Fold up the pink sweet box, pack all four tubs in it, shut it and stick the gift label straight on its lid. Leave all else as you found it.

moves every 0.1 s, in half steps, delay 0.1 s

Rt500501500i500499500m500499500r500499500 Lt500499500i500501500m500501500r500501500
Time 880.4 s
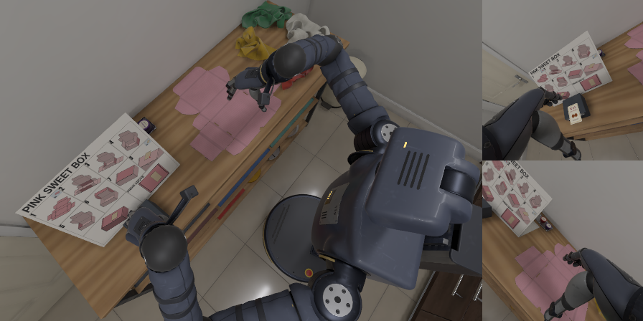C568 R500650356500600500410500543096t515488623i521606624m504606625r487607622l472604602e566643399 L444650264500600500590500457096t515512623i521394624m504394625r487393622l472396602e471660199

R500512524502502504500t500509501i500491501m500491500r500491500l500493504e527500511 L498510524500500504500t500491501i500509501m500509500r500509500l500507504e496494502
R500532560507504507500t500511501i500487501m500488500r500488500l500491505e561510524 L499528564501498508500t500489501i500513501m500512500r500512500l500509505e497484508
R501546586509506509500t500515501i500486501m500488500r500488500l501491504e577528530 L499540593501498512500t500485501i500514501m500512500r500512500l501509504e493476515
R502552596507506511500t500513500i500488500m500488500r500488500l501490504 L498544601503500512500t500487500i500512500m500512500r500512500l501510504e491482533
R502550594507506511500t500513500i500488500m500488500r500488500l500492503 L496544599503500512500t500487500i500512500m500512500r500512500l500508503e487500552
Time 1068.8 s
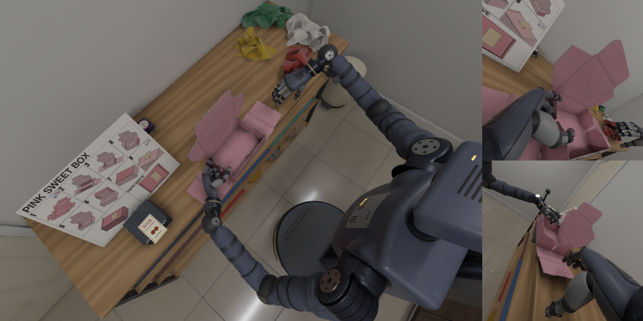C568 R544704397469594485417466456096t515490624i521602625m504603625r487603622l472600605e635701378 L476707323559511580581494441038t518480624i520398625m506457574r490460566l479461559e518729215

R533548525493520511500
R511562513497512506500
R492566503r500501500
R477564490
R470556481
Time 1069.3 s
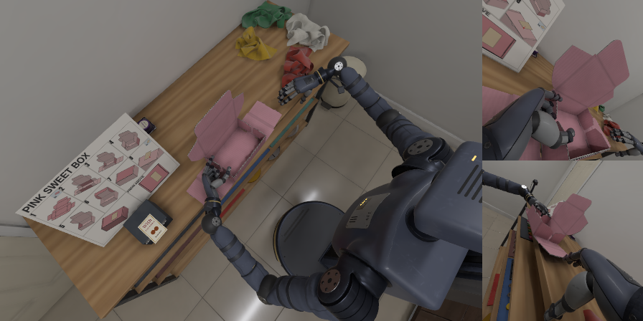C568 R550717401460590486415457470096t515488623i521605625m504607625r487606621l472605602e645709371 L476707323559511580581494441038t518480624i520397625m506457574r490460566l479461559e518729215

R471526477
R478494480
R482474484
R485466487500498500500
R485464489500494500500
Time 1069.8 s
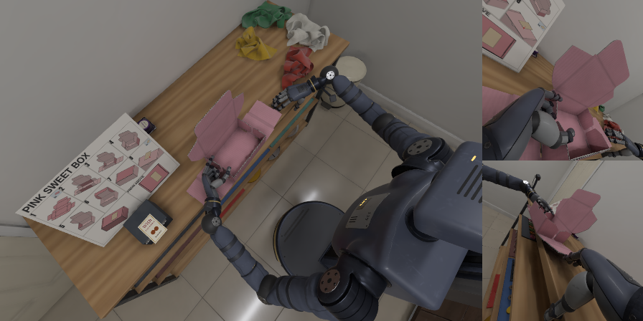C568 R544721396460591486415458470096t515488623i521604625m504607625r487607621l472605602e643712369 L476707323559511580581494441038t518480624i520397625m506457574r490460566l479461559e518729215

R483466490500492500500
R477468492500484500500
R471470495500476500500i500502499
R468472497500472500500
R467476495500470500500
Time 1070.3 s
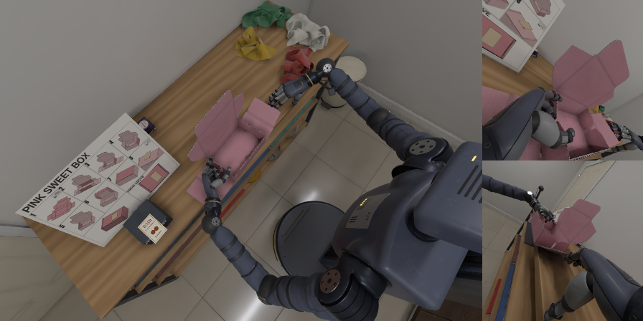C568 R539712394462591481419458460096t515488623i521604625m504606626r487607621l472605602e634708374 L476707323559511580581494441038t518480624i520397625m506457574r490460566l479461559e518729215

R465478494500470498500
R467478493500472500500i500503499
R479484496500482500500
R492494499
Rm499500499
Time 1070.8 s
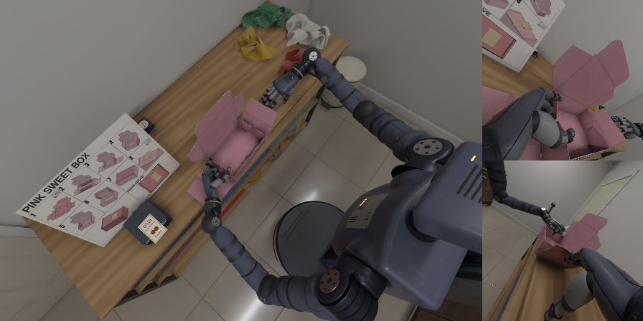C568 R532706392467590473431457441096t515488623i521603625m504606626r487607621l472605602e619701378 L475707323559511580581494441038t518480624i520398625m506457574r490460566l479461559e518729215

hold
hold
Rm500501500
hold
Rm500502500
hold
hold
hold
Rm501501500
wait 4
Rm500500501
hold
Rm500499500
hold
hold
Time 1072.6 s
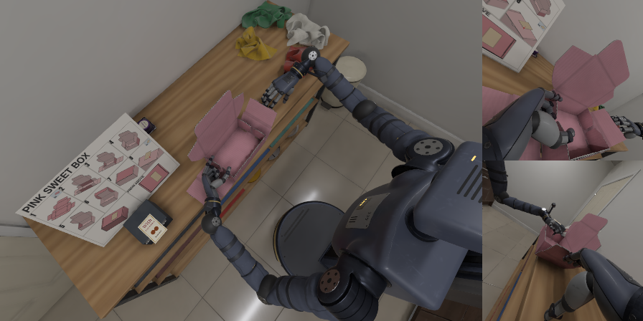C568 R532706392468591473431458442096t515488623i521604625m504606626r487607621l472605602e619700378 L476707323559511580581494441038t518480624i520398625m506457574r490460566l479461559e518729215

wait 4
R491496495498498500500t500507502i500498501m500498500r500497500l500498501
R483490488498496502500t500516502i500489501m500490500r500488500l500492504
R476488484498494502500t500516501i500489500m500488500r500487500l500492504
R476486484498494502500t500512500i500489500m500489500r500488500l500494503
R478486484496494502500t500509499i500491499m500488500r500487500l500495503
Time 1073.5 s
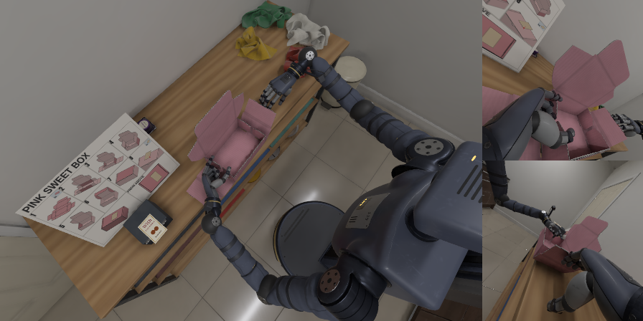C568 R528704389467590470433456440076t515503625i521593626m504595625r487595621l472597606e616700378 L476707323559511580581494441038t518480624i520397625m506457574r490460566l479461559e518729215

R480488486496496502500t500512500i500488500m500488500r500487500l500488503
R481490488498496502500t500513500i500489500m500488500r500488500l500486503
R480490486498496502500t500506500i500489500m500488500r500489500l500488501
R480488480502490500500t501510499i500495500m500498500r500495500l500494499
R479486474506486495500t502526494i500487498m500494498r500496500l500495499
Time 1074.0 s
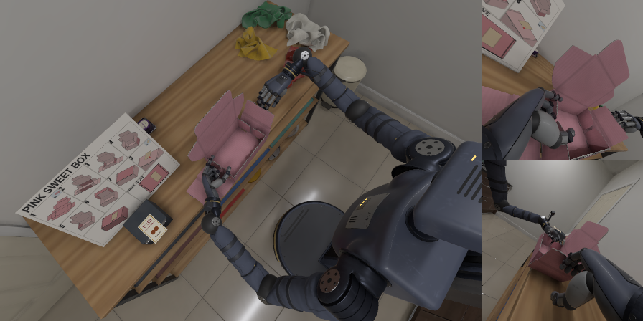C568 R523700385467588467437453438046t515516624i521577625m504577625r487577621l473581610e611699377 L476707323559511580581494441038t518480624i520397625m506457574r490460566l479461559e518729215

R475486470507484493500t504541486i500479495m500491497
R475490470509486491500m500488497
R473492471509488491500t498481505i500508502m500502502
R471492475509490493500
R466492477509492493500t497470509m499510503
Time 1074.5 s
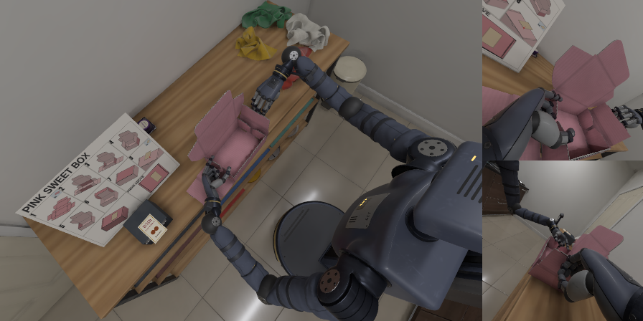C568 R518697378477593470443462427012t517541620i521566624m504569624r487575621l473577609e602694377 L476707323559511580581494441038t518480624i520397625m506457574r490460566l479461559e518729215

R466494481508494495500m499506501
R479498488504496498500i500501500
R492500497
hold
hold
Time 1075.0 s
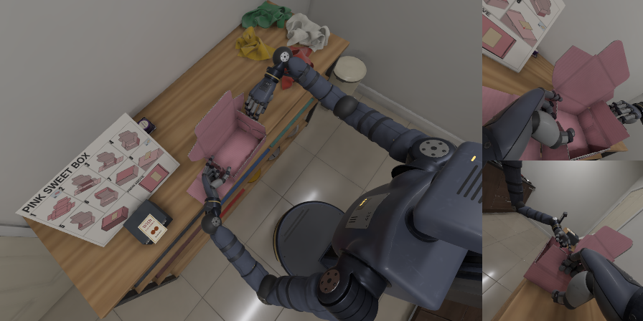C568 R512696374481594473445467423041t515520625i521574626m504576626r487575621l473577609e595690375 L476707323559511580581494441038t518480624i520397625m506457574r490460566l479461559e518729215

hold
R491500489m501500500
R482500478
R479502470502500498500m501499500
R479504470504500496500
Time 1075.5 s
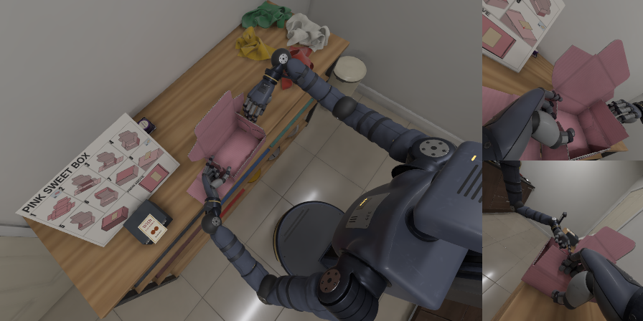C568 R510696372481594473445467423040t515519625i521574626m504575626r487575621l473577609e594690375 L476707323559511580581494441038t518480624i520397625m506457574r490460566l479461559e518729215

R477508470507500493500
R477514472511500493500m500502500
R479520476515496490500
R482526480517494488500m499502500
R484532486519492486500i500503500
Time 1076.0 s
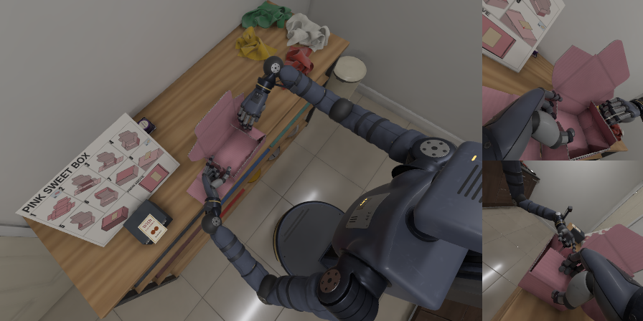C568 R506699365488598482444479420039t515519625i521572625m504574625r487575621l473577609e590689372 L476707323559511580581494441038t518480624i520397625m506457574r490460566l479461559e518729215

R489534491519490488500
R494522497513492493500i500503500
hold
hold
Ri500499500
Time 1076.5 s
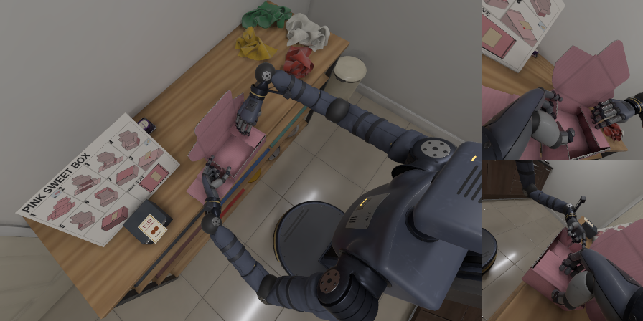C568 R504704363495600493448491415041t515519625i521575625m504575625r487575621l473577609e586687371 L476707323559511580581494441038t518480624i520397625m506457574r490460566l479461559e518729215

Rm500501501
R498506502
R498516502506498495500
R498528502511496493500
R498532502511494493500
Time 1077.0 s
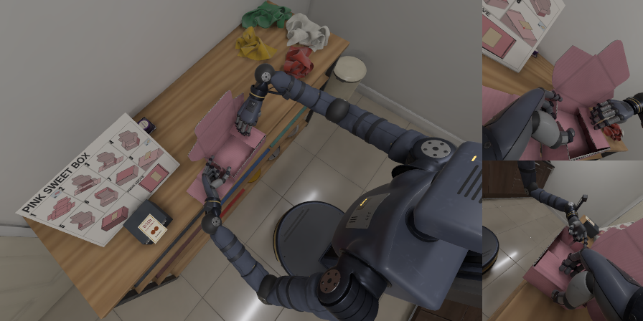C568 R504706364497600495449494414040t515519625i521574625m504575625r487575621l473577609e586687371 L476707323559511580581494441038t518480624i520397625m506457574r490460566l479461559e518729215

R498534504508496495500
R501534506504496498500m501500500
R503532508
R503522506m500499500
hold
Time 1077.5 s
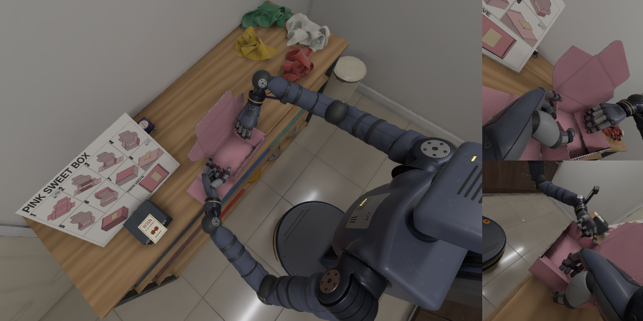C568 R504713364500600500452499413041t515519625i521575625m505575625r487575621l473577609e585688370 L475707323559511580581494441038t518480624i520397625m506457574r490460566l479461559e518729215

hold
Rt500502500i500500501m500498500
R503504506t500506500i500500501m500494500r500495500l500495500
R505506508i501500500m500499500
R505508508500498500500t500506499i500499499r500495500l500495500
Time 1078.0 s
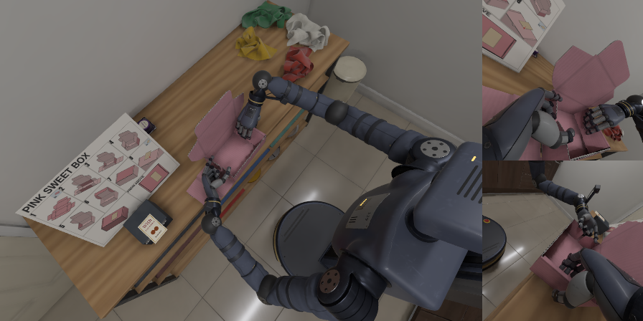C568 R505714365500600500451500413038t515523625i521576626m504574626r487573621l473574609e585689370 L475707323559511580581494441038t518480624i520397625m506457574r490460566l479461559e518729215

R507508505t500505500m500500499r500495500l500495500
R507508505t500504500r500495500l500495500e509500507
R507508505t500503500i501500500r500501500l500495500
Rt500504500i500501500l500495500
R502504504500500498500t500504500l500495500
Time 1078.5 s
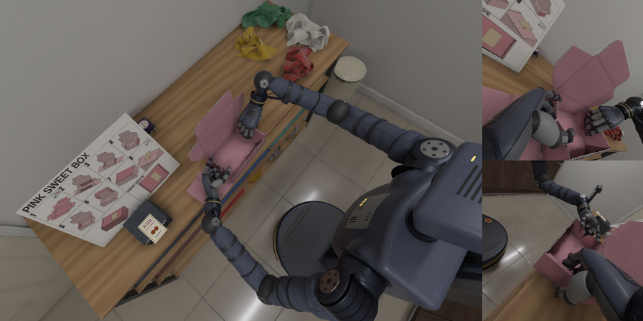C568 R506716366499600500452499412032t515529624i521577625m504574625r487570622l473567609e587689371 L475707323559511580581494441038t518480624i520397625m506457574r490460566l479461559e518729215

Rl500495500
R500504502t500504500l500499500
Rt500504500
Rt500504500l500501500
Rt500504500
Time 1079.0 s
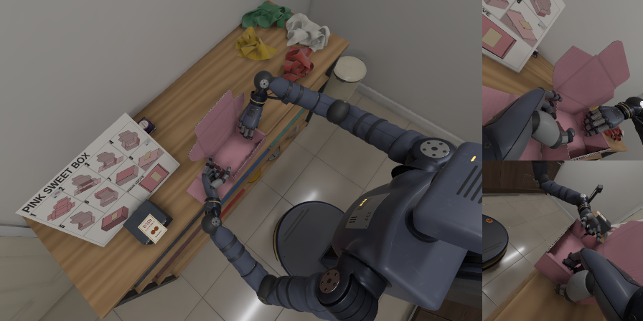C568 R507716366500600500453500412026t515535625i521578625m504575625r487571622l473564609e587689371 L475707323559511580581494441038t518480624i520397625m506457574r490460566l479461559e518729215

Rt500504500
Rt500504500
Rt500504500
Rt500501499l500508500
Rt502516493i500491499m500495499r500498499
Rt504531483i500482496m501490497r500495499
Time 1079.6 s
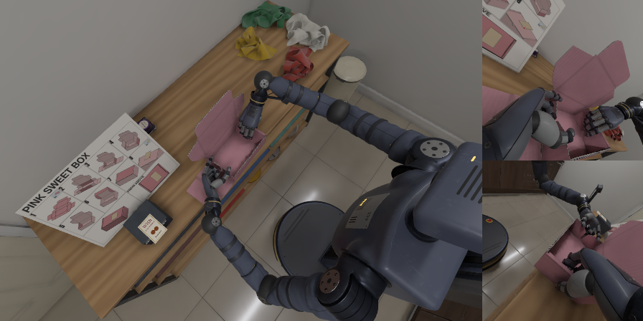C568 R507716366500600500452500412022t515539625i521578625m504575625r487572622l473566610e587689371 L475707323559511580581494441038t518480624i520397625m506457574r490460566l479461559e518729215

Rt506540475i500475494m501486496r501494499
Rr501494499l500499500
Rt505537477r501494499
Ri499479495r500495499
Rr500499500
